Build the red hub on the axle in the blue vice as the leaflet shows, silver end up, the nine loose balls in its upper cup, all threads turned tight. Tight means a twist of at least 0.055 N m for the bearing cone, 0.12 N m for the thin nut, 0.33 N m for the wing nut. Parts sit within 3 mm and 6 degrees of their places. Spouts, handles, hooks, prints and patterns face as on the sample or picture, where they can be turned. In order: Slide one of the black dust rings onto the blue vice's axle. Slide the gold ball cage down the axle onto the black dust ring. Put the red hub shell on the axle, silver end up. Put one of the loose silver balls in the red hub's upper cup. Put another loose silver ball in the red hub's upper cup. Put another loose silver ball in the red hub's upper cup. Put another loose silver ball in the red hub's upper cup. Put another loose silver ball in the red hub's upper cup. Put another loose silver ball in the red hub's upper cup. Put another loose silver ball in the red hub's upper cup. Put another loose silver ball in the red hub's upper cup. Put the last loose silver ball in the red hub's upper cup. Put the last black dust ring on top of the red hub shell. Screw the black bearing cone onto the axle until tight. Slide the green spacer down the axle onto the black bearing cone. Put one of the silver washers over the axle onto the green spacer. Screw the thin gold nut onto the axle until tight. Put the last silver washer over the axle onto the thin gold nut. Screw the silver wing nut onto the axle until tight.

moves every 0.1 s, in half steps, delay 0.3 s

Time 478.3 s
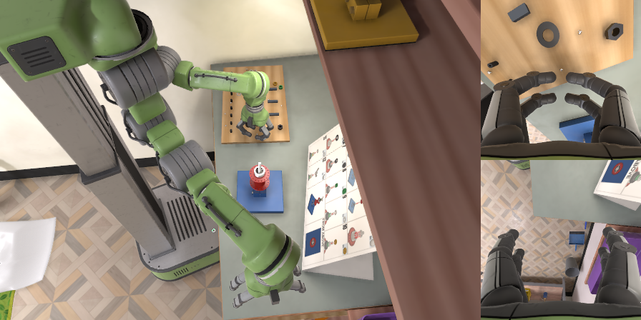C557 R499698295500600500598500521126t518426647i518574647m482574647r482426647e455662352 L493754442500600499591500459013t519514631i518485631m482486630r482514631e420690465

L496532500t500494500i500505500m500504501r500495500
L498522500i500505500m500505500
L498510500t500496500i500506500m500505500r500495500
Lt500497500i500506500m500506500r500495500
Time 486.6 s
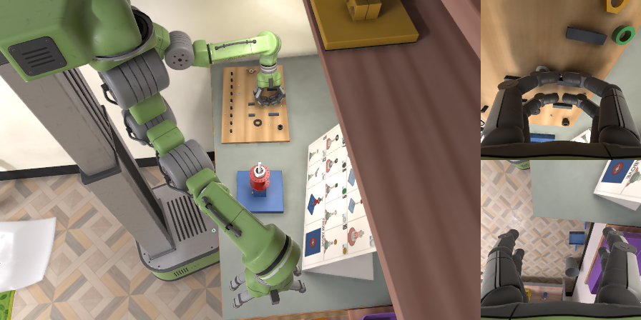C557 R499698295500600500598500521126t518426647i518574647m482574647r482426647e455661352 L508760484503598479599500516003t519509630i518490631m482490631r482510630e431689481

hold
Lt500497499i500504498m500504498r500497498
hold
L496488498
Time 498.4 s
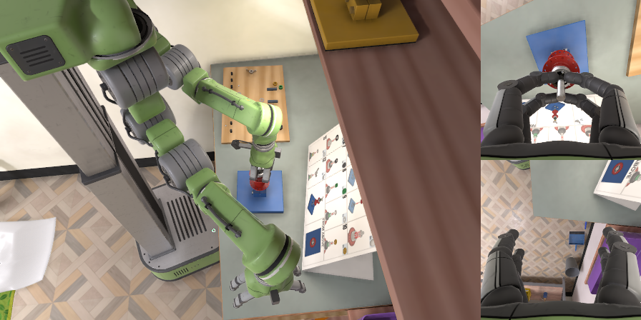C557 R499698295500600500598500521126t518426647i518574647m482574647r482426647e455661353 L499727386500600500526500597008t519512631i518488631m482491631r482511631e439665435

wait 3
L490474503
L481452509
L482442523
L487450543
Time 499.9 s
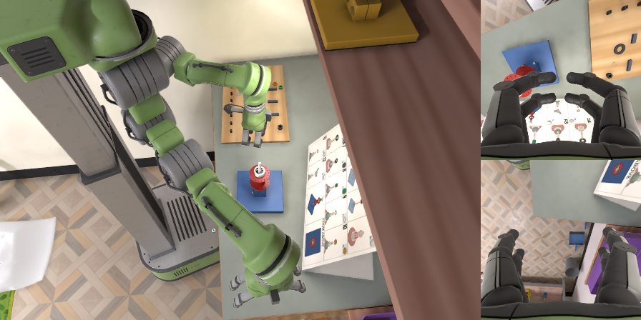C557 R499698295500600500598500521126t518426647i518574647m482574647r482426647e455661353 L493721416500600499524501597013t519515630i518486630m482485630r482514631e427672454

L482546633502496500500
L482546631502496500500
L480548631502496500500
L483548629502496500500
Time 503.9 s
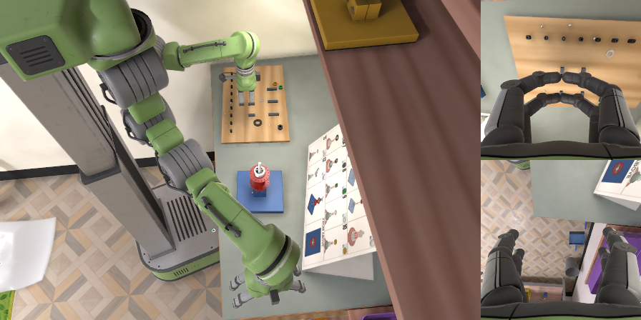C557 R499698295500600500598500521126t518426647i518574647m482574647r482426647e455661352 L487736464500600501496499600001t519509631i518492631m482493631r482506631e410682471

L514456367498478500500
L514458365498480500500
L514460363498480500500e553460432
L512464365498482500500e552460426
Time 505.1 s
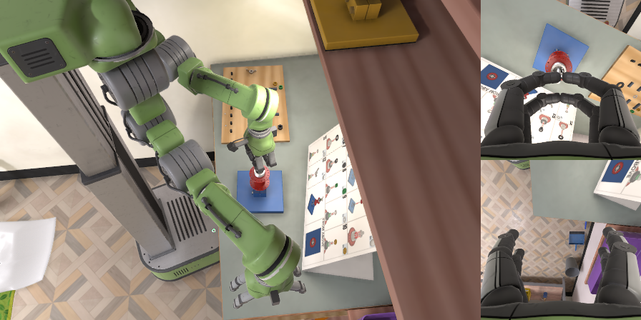C557 R499698295500600500598500521126t518426647i518574647m482574647r482426647e455661353 L496714388500600501460499592001t519509631i518492631m482493631r482506631e437658436

hold
hold
L498520500500510500500
L498542502500520500500
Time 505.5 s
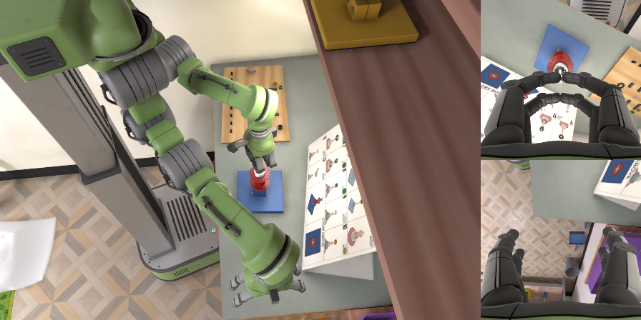C557 R499698295500600500598500521126t518426647i518574647m482574647r482426647e455661353 L496713387500600500459500591001t519509631i518492631m482493631r482506631e437658436

L498552502500520500500
L502552504500514498500
L506540504498508498500
L508524505t500498499i500503499m500503499r500497499
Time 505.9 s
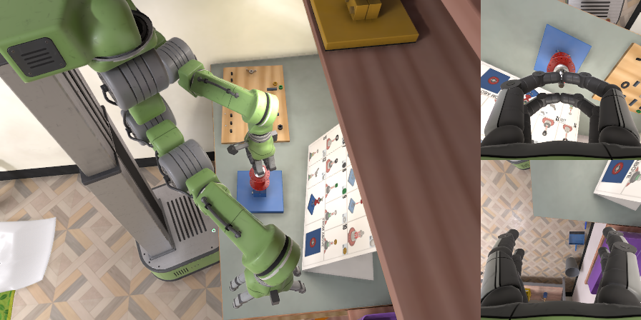C557 R499698295500600500598500521126t518426647i518574647m482574647r482426647e455661353 L496718387500600500466499594001t519509631i518492631m482493631r482506631e437660436

L504508502t500499500i500501500m500501500r500499500
Lt500501500i500499500m500499500r500501500
Lt500502500
Lt500503500i500497500m500498500r500502500
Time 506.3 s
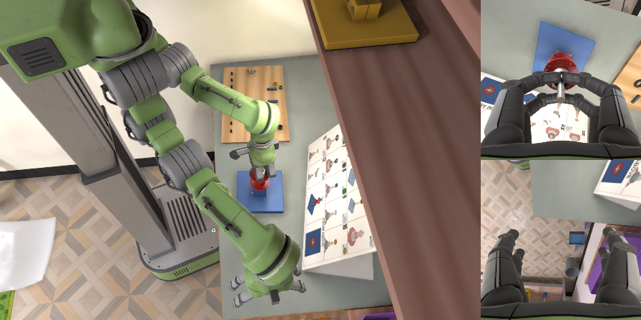C557 R499698295500600500598500521126t518426647i518574647m482574647r482426647e455661353 L498727387500600500472500596001t519509631i518492631m482493631r482506631e438664436

Lt500506500i500493500m500493500r500508500
Lt500504500
Lm500495499r500506499
hold
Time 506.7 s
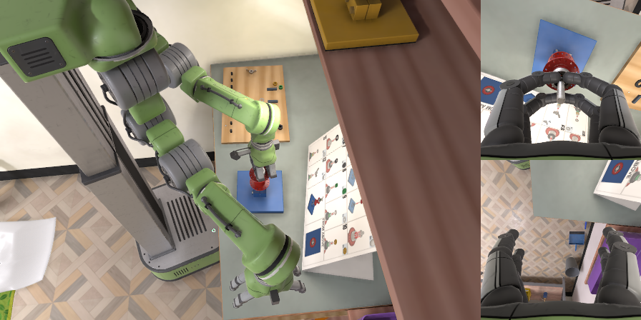C557 R499698295500600500598500521126t518426647i518574647m482574647r482426647e455661353 L498727387500600500472500596003t519511631i518491631m482492631r482507631e438664437

hold
hold
hold
L490472499
L482448505
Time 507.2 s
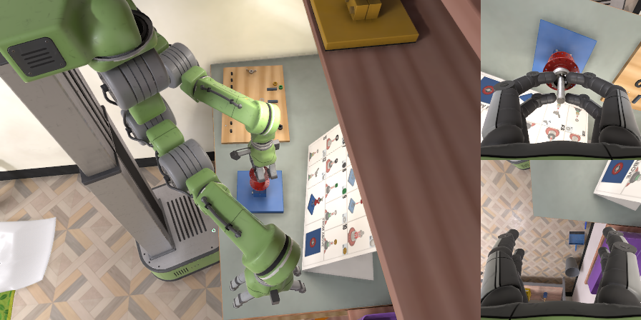C557 R499698295500600500598500521126t518426647i518574647m482574647r482426647e455661353 L498727387500600500472500596014t519515631i518485631m482486630r482514630e438664437

L471442536500498500500
L463454571502494502500
Re502498498 L459488599502480502500e451526565
L456528613500468500500
L453556619500456502500
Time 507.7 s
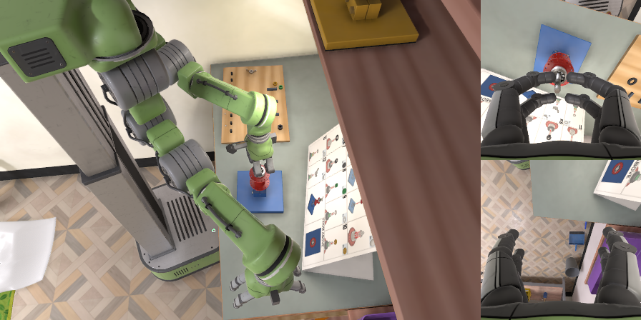C557 R499698295499600500598500521126t518426647i518574647m482574647r482426647e455661353 L495719390501600500472501596014t519515631i518485631m482486630r482514630e435663439

L453564617502450502500
L453570615502446502500
L454572613502444500500
L454574613502444500500
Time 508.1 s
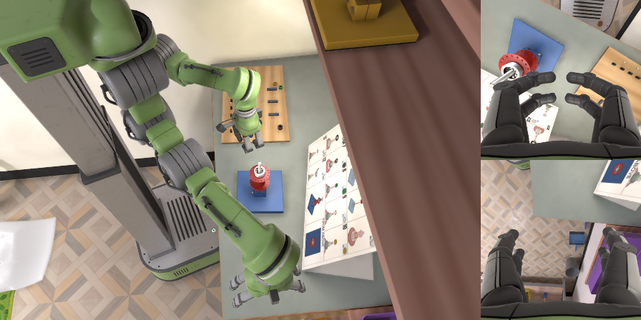C557 R499698295499600500598500521126t518426647i518574647m482574647r482426647e455661353 L486722412501600499452501588014t519515631i518485631m482486630r482514630e422670454

L452574613502448500500
L454574611502454500500
L456570605502460500500
L466556584500472500500
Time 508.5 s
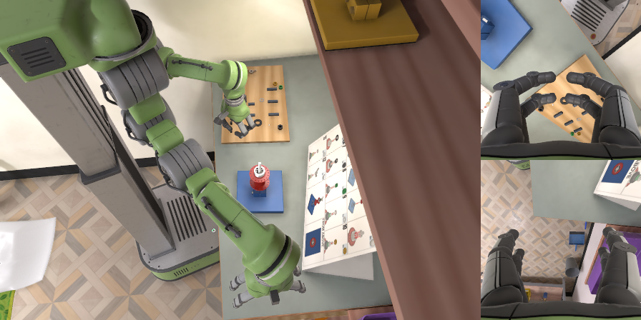C557 R499698295500600500598500521126t518426647i518574647m482574647r482426647e455661352 L477737436500600500421501562014t519515631i518485631m482486630r482514630e406677467

L476538556500486500500
L488520529502494500500
L495506512
hold
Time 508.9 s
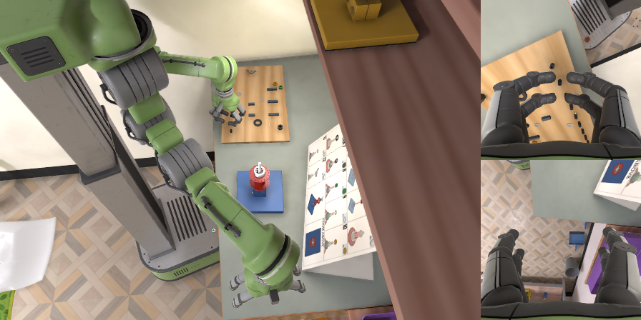C557 R499698295500600500598500521126t518426647i518574647m482574647r482426647e455661352 L468752457500600499407500536014t519515631i518485631m482486630r482514630e393681473

hold
hold
L498500500
hold
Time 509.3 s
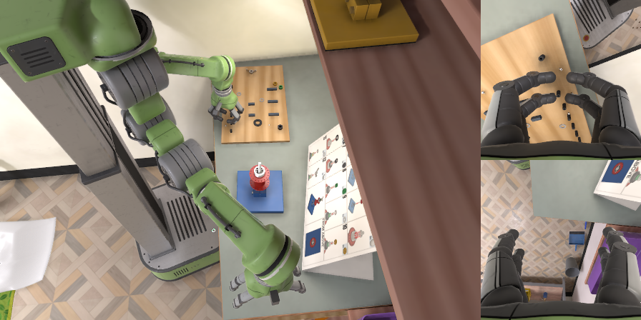C557 R499698295500600500598500521126t518426647i518574647m482574647r482426647e455661352 L467754461500600500406500534014t519515631i518485631m482486630r482514630e391681473

L500502500
hold
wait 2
L498514500
L498530500t500496499i500503499m500503500r500498500
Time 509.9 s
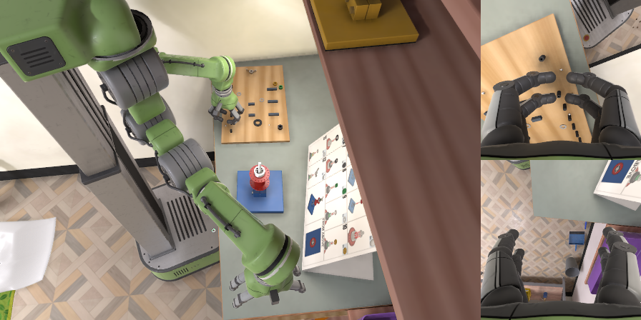C557 R499698295500600500598500521126t518426647i518574647m482574647r482426647e455661352 L467755461500600500406500534014t519515631i518485631m482486630r482514630e392681473

L498532502t500494499i500506499m500505500r500495500
L498522502t500495500
L498510502t500496500i500505500m500505500r500495500
Lt500497500i500505500m500505500r500495500
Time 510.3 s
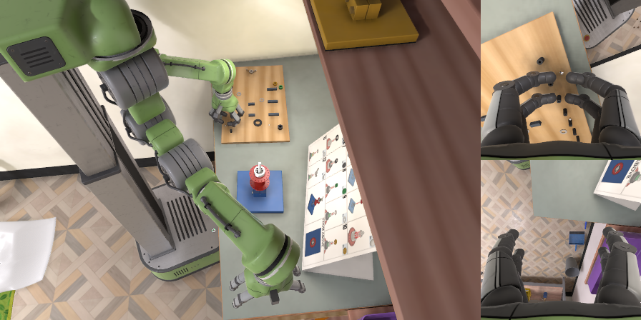C557 R499698295500600500598500521126t518426647i518574647m482574647r482426647e455661352 L467758461500600500406500534013t519514631i518485631m482486630r482514630e392682473

Lt500497500i500505500m500505500r500495500
Lt500501500i500501500m500502500r500498500
Lt500499498i500503497m500502498r500498498
hold
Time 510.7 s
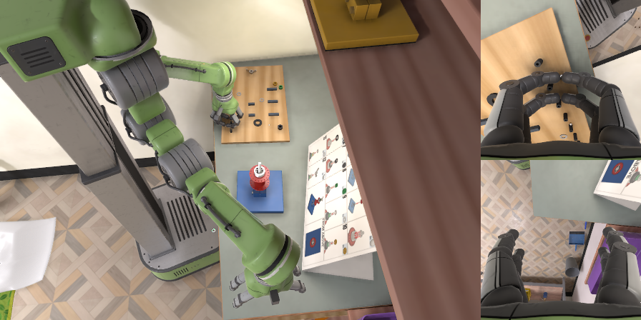C557 R499698295500600500598500521126t518426647i518574647m482574647r482426647e455661352 L467761461500600500406500534001t519508630i518491631m482492631r482509630e392683473

L498498500t500497499i500504498m500503498r500497498
L500482494
L505460484
Re500498500 L513430463500504500500e514490497
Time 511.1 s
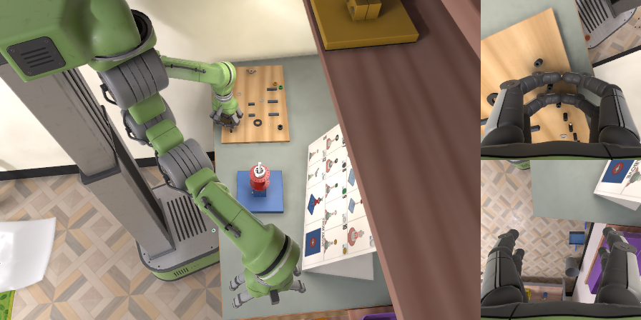C557 R499698295500600500598500521126t518426647i518574647m482574647r482426647e455661352 L467761461500600500406500534001t519509630i518492630m482493630r482507630e392683473

Re502506500 L522408439500508500500
L530402422500510500500
L534404412500510500500
L537412406500512500500
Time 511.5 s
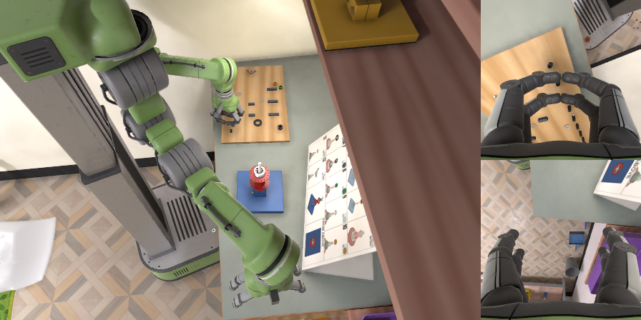C557 R499698295500600500598500521126t518426647i518574647m482574647r482426647e455660352 L469750455500600500407500536000t519508631i518492631m482494630r482507630e393682473

L539418399498512502500
L540430393498512502500
L542438389498514500500
L545446385498514500500
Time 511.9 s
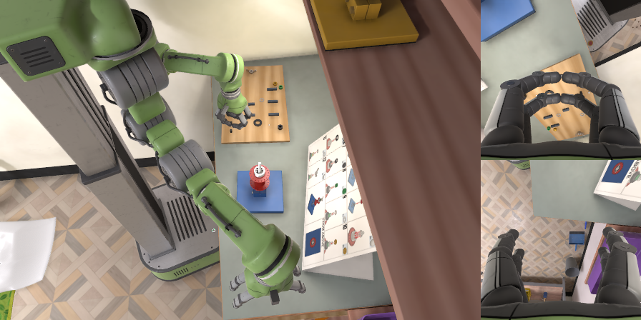C557 R499698295500600500598500521126t518426647i518574647m482574647r482426647e455661352 L477730436500600501410500543000t519508631i518492631m482494630r482507630e405675468

L545454381498512500500
L545466379498510498500
L545476383498510498500
L535486408
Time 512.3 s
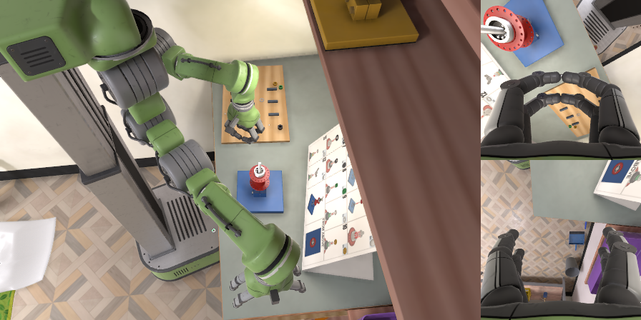C557 R499698295500600500598500521126t518426647i518574647m482574647r482426647e455661352 L487718411499600501414499552000t519508631i518492631m482494630r482507630e421666455

L523492437498504498500
L510498469
hold
hold
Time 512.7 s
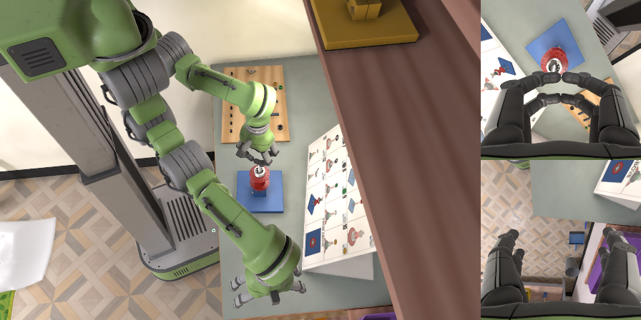C557 R499698295500600500598500521126t518426647i518574647m482574647r482426647e455661353 L495714391499600501417499556000t519508631i518492631m482494630r482507630e435657439

L498500504
hold
hold
L498520500500502500500
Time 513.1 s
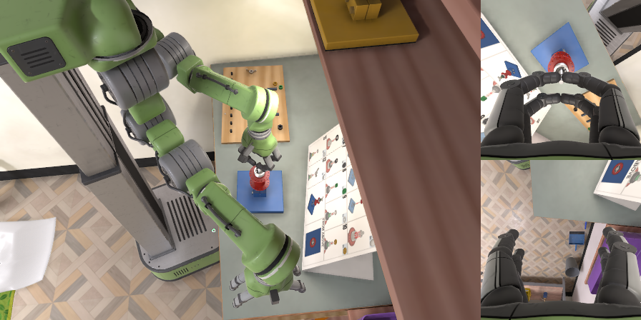C557 R499698295500600500598500521126t518426647i518574647m482574647r482426647e455661353 L496713387500600500418500557000t519508631i518492631m482494630r482507630e437655436

L498542502
L498554506500502500500
L499552508
L501538508
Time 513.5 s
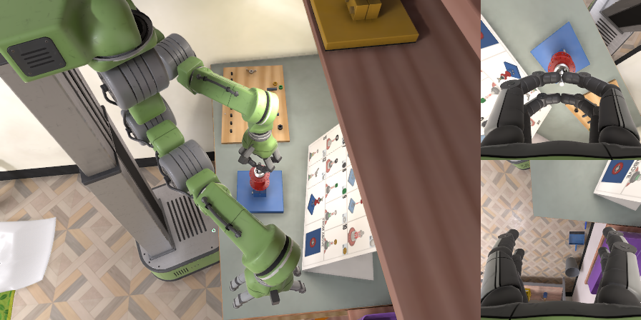C557 R499698295500600500598500521126t518426647i518574647m482574647r482426647e455661352 L497717386500600500418500558000t519508631i518492631m482494630r482507630e437656436

L503522508i500503498m500502499r500498499
L502510506t500499500i500501500m500501500r500499500
Lt500501500i500499500m500499500r500501500
Lt500502500i500498500
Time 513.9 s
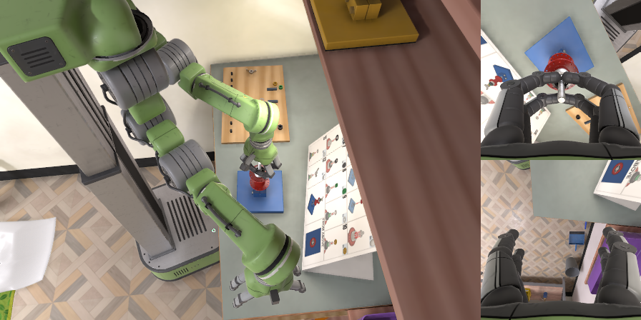C557 R499698295500600500598500521126t518426647i518574647m482574647r482426647e455661353 L497726388500600501419499558000t519508631i518492631m482494630r482507630e438661437

Lt500503500i500497500m500498500r500502500
L498498502t500506500i500494500m500493500r500506500
Lr500506500
hold
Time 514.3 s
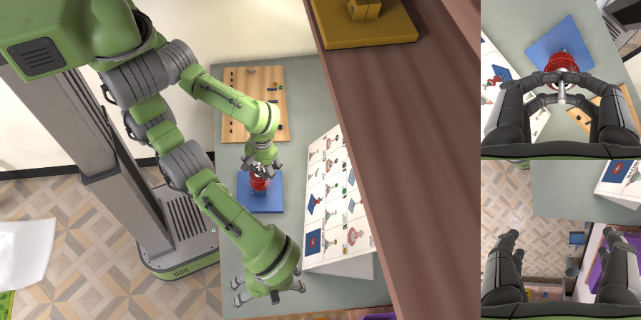C557 R499698295500600500598500521126t518426647i518574647m482574647r482426647e455661353 L498727388500600500419500558002t519509631i518491631m482493630r482508630e438662437

hold
Lt500500499
Lr500501500
hold
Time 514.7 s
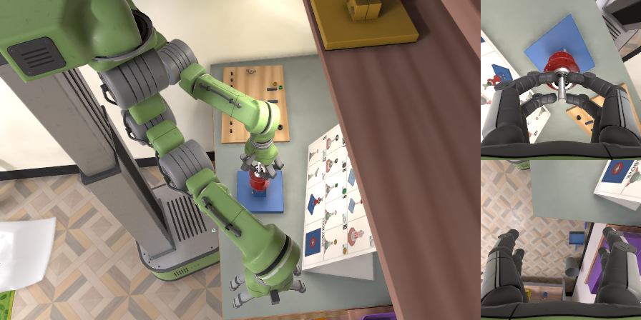C557 R499698295500600500598500521126t518426647i518574647m482574647r482426647e455661353 L498727388500600500419500558013t519515631i518486631m482486630r482514630e438662437

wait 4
L496496502
Le498510502
hold
hold
L492478495
L489454491
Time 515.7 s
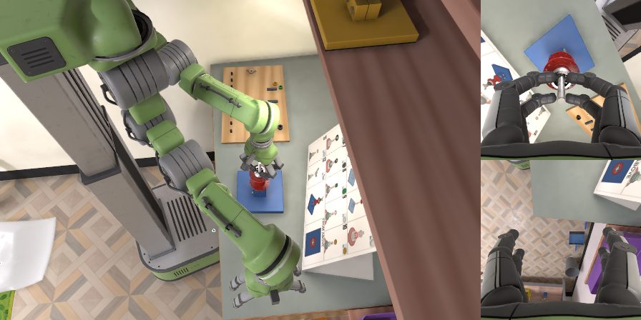C557 R499698295500600500598500521126t518426647i518574647m482574647r482426647e455661353 L498727388500600500419500558013t519515630i518485631m482486630r482514630e438662437

L490436495
L491434509e498478504
L487460539e486500521
L481494571502498498500
